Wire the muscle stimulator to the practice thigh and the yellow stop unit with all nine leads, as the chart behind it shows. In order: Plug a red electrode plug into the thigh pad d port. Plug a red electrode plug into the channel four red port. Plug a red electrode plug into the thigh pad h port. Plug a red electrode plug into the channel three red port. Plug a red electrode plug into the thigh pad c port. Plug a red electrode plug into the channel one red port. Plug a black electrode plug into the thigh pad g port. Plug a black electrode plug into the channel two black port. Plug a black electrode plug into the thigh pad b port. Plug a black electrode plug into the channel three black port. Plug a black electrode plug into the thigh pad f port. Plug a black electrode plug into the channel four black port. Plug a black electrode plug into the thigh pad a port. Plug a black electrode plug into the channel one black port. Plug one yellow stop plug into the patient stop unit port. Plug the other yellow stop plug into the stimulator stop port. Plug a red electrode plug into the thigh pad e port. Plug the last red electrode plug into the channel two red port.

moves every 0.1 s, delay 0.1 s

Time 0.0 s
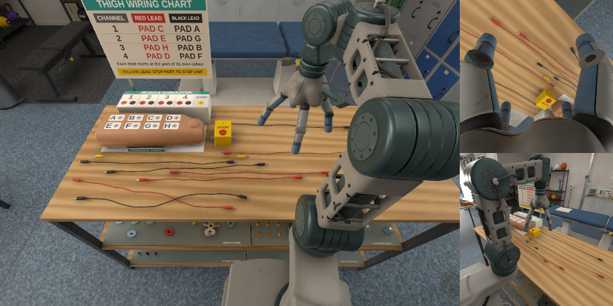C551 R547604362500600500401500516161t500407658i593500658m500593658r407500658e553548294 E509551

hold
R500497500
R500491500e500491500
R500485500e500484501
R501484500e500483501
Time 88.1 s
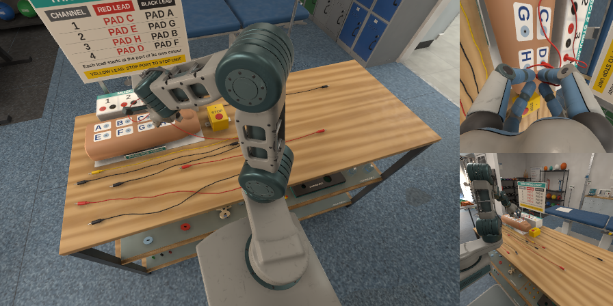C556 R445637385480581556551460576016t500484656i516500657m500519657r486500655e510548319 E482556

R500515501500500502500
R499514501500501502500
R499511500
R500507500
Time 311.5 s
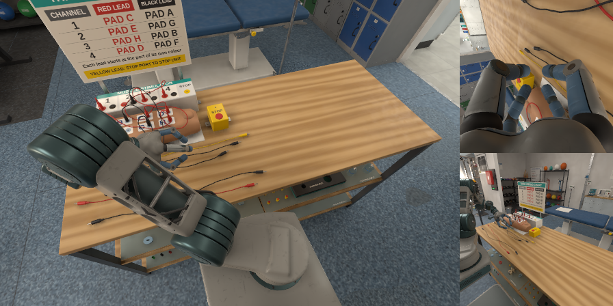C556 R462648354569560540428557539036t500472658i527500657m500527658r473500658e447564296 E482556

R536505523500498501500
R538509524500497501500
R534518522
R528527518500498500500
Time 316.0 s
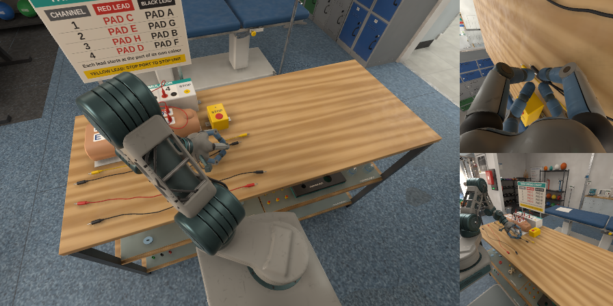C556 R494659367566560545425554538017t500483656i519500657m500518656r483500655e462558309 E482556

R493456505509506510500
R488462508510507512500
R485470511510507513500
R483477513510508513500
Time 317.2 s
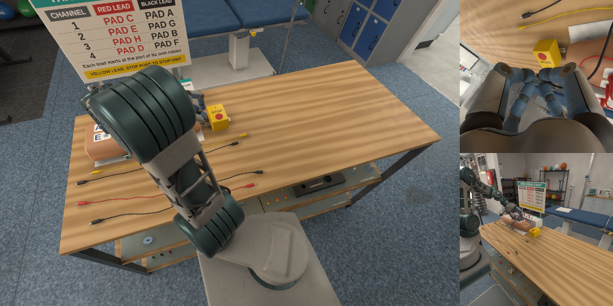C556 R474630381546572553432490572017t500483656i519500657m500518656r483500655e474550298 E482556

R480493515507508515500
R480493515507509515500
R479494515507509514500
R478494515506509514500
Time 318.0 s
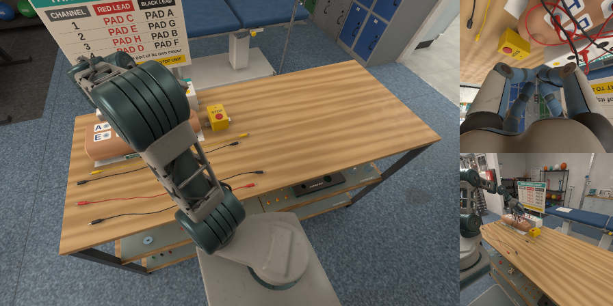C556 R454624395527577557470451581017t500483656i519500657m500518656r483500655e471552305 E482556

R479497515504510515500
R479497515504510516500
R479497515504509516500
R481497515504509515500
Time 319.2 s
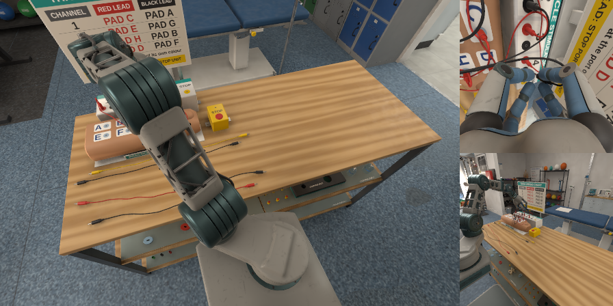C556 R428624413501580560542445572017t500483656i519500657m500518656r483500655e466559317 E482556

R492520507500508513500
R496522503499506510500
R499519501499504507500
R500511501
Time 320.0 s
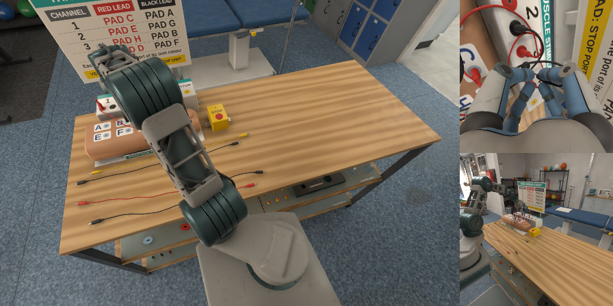C556 R424634416492580560563457565017t500483656i519500657m500518656r483500655e466561321 E482556

hold
hold
hold
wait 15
R499506499500500501500
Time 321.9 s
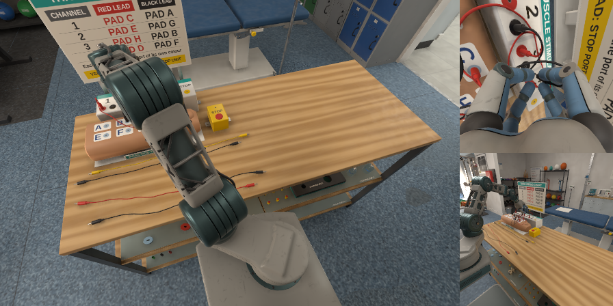C556 R424634416492580560563457565017t500483656i519500657m500518656r483500655e466561321 E482556

R498513498500500502500
R499517498500500502500
R499516498501500502500
R499512499
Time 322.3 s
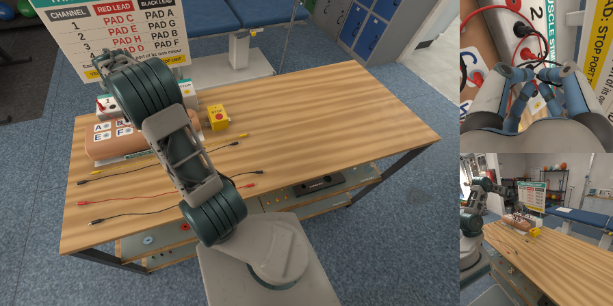C556 R423639416491580560564459565017t500483656i519500657m500518656r483500655e466561321 E482556

R499508500
hold
hold
hold
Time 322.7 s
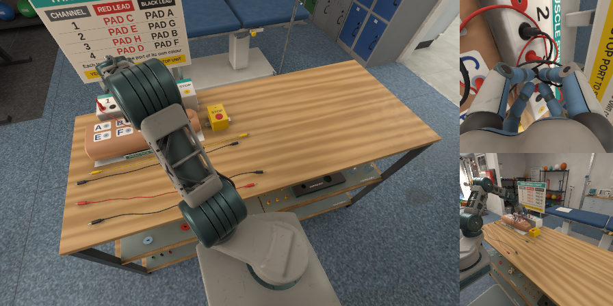C556 R423643416490579560564459565017t500483656i519500657m500518656r483500655e465562322 E482556

R501502501t500501500i496500498m500496499r502500500
R501503501499500500500m500496498
R501503502
R501502502t500501500i495500498m500496498r502500499
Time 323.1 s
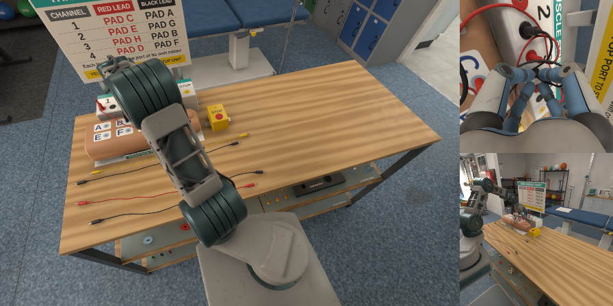C556 R423643416490580560564459565015t500483656i518500656m500518656r485500655e465562322 E482556

R501502501
R501502501
R501502501m500495498
hold
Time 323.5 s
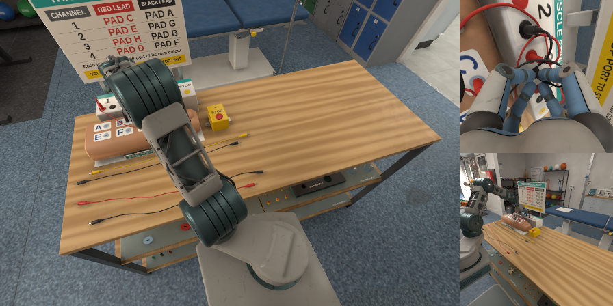C556 R424644417490580560564459565014t500484655i518500656m500517656r487500654e465563323 E482556

R501501500
hold
hold
R498502500
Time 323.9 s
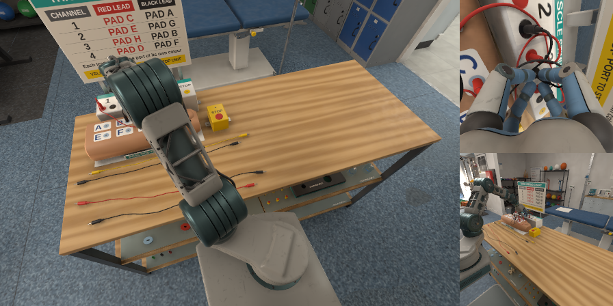C556 R424644417490580560564459565014t500484655i518500656m500517656r487500654e465563323 E482556

R497502500
R497502500
R499502500
R502502500
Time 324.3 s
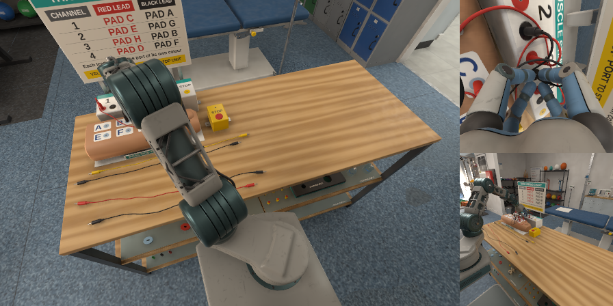C556 R423645417490580560564459565014t500484655i518500656m500517656r487500654e465563323 E482556

R504502500
hold
hold
R501502501
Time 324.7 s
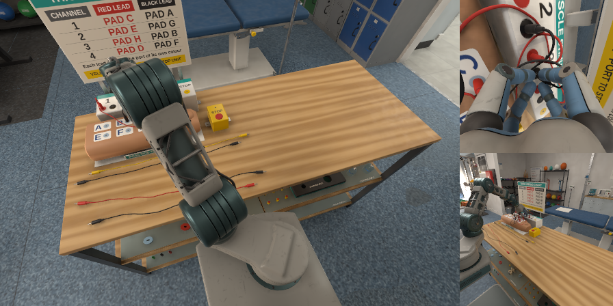C556 R424645416490580560564459565014t500484655i518500656m500517656r487500654e465563323 E482556

hold
hold
R498501500
R496501500
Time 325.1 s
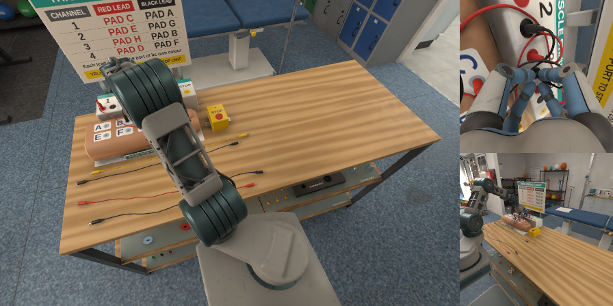C556 R424645417490580560564459565014t500484655i518500656m500517656r487500654e465563323 E482556

R496502500
hold
R502502500
R504502501
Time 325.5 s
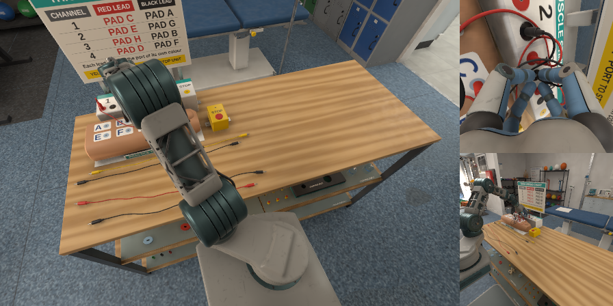C556 R423645417490580560564459565014t500484655i518500656m500517656r487500654e465563323 E482556

hold
hold
R500501500
R499500500
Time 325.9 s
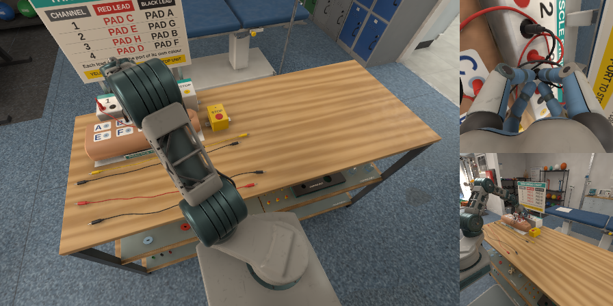C556 R424646417490580560564459565014t500484655i518500656m500517656r487500654e465563323 E482556

hold
hold
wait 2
Rt500498500i498500499m500498499r498500501
Rt500494501i502500500m500503500r493500502
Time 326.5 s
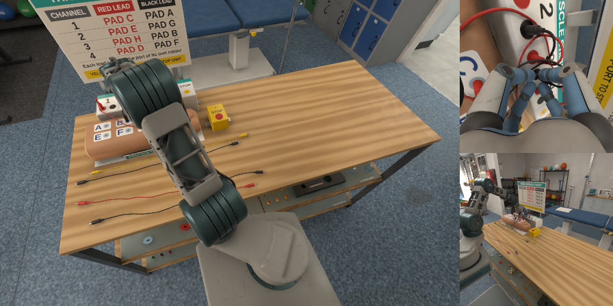C556 R424645417490580560564459565014t500484655i518500656m500517656r487500654e465563323 E482556

Rt500492502i506500501m500507501r489500503
Rt500493502i506500501m500507502r490500503
Rt500494502i506500501r492500502
Rt500494502i504500501r494500502
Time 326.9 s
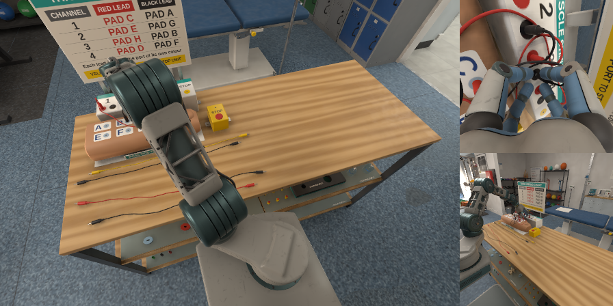C556 R424645417490580560564459565024t500479656i522500657m500522657r479500657e465563323 E482556

Rt500494502i503500501m500501500r494500502
R500501500r494500502
R499500502498500499500t500495502
R499499504495500498500t500495501r494500501
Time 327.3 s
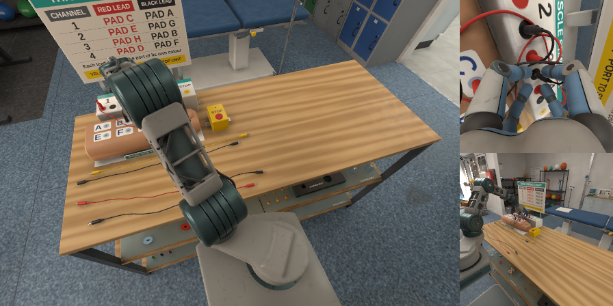C556 R423645417490580560564459565029t500476657i526500658m500524658r476500657e465563323 E482556

R499498507494500498500i501500500r495500501
R499497507494499498500t500497501
Rt500499500i499500500m500499500r499500500
R499499501499500499500t500502499i498500499r503500499
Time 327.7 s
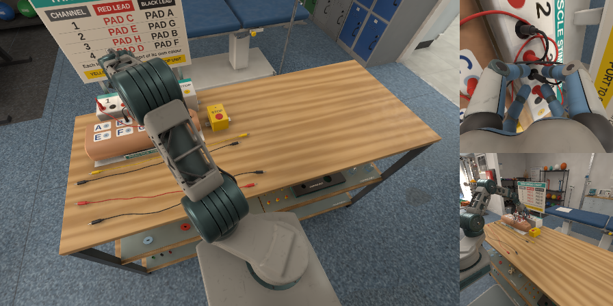C556 R423644419492584553563463568033t500472658i525500657m500525657r472500658e465565327 E482556

Rt500503499r504500499
hold
hold
hold
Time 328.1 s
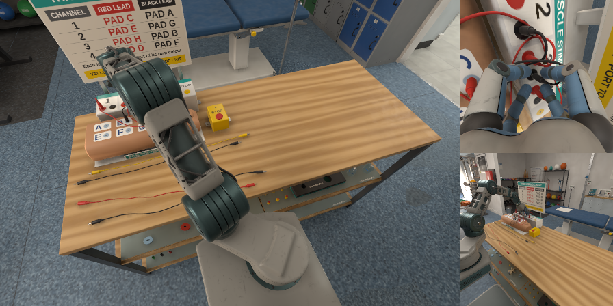C556 R423644419493585552562463569030t500475657i523500657m500524657r474500657e464566328 E482556

R499500501m500499500
R497500501r501500500
R498500501
hold
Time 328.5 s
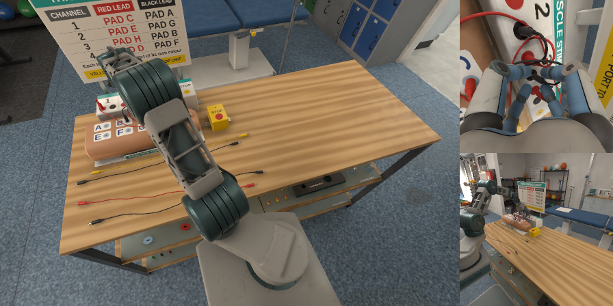C556 R422644419493585552563463569029t500475657i523500656m500523657r475500657e464566328 E482556

Rt500501500
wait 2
Rt500502499i497500499m500496498r503500498
Rt500508497i488500496m500488495r512500495
Rt500513493i480500490m500479489r521500489
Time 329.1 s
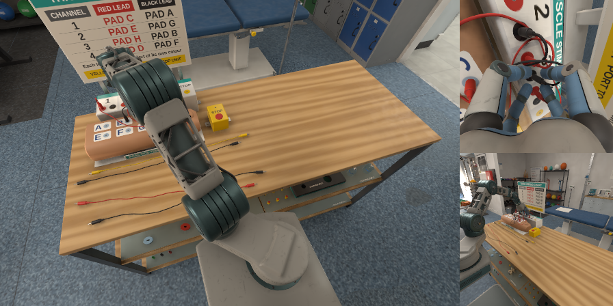C556 R422644419493585553563463568025t500477657i522500656m500521656r477500656e464566328 E482556

Rt500515493i477500488m500478488r523500488
R500501500m500480488
Ri480500489r510500495
Ri479500489m500480489
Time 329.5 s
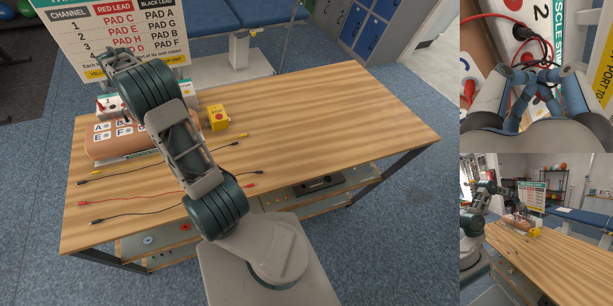C556 R422644419493585553563463568008t500489652i516500654m500515654r492500650e464566328 E482556

R500502500r511500494
Rt500506497i479500488
R500503500m500480488
hold
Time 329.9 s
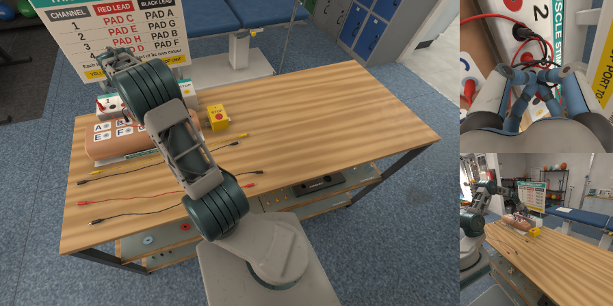C556 R422644420493585553563462568007t500489652i516500655m500515655r492500650e464566328 E482556

R502505500i478500488
R504507501
R503508501499500500500
R502509500i478500487
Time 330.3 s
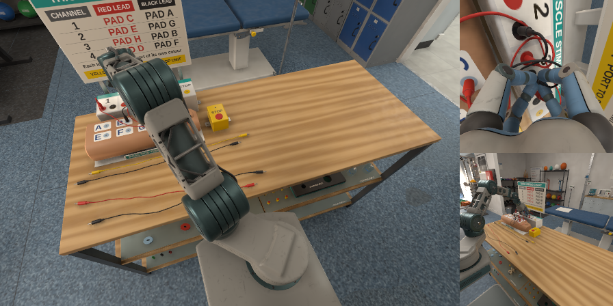C556 R423644420493584553563462568007t500489652i517500655m500515655r492500650e464566329 E482556

R502510500
R501510500e497505500
R501511500m500479488
R501510500
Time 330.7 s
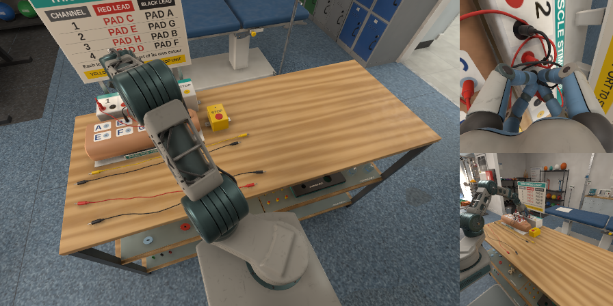C556 R423646420492584553563463568007t500489652i517500655m500515655r492500650e464567329 E482556

R501509500
Rr511500494
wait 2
R501505500
R501501500
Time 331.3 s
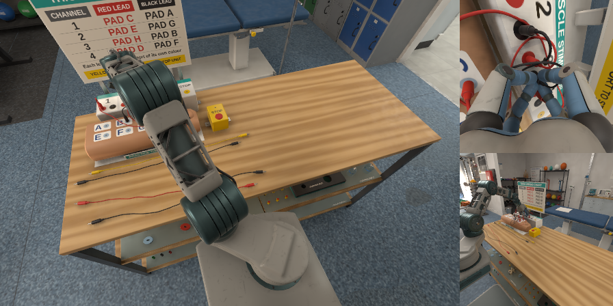C556 R423646420492584553563463568007t500489652i517500655m500515655r492500650e463567329 E482556

R501500500
R501500501t500507497
hold
R501500500r512500493
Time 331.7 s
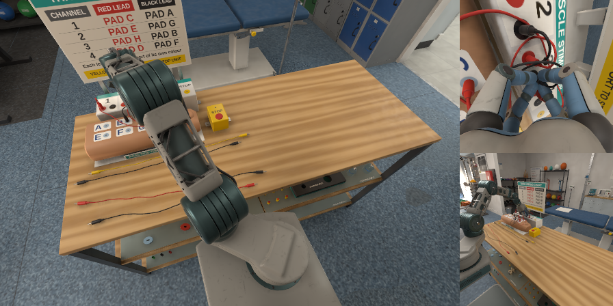C556 R423645420493585552563463569007t500489652i517500655m500515655r492500651e464567328 E482556

Ri477500487m500479487
Rt500507496
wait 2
Rt500506497i480500489m500481489r510500494
Rt500498501i491500495m500492495r499500500
R500501500t500489504i504500501m500506501r487500505
Rt500486504i509500502m500511502r483500506
Rt500489503i509500502m500511502
